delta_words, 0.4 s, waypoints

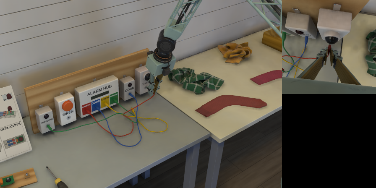R 70 1058 1593, -16 96 23, 81 0 58, 9. Camera 1127, 1 56 83, 100 -1 0

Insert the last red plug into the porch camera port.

R left 9 up 1 away 12 close 9
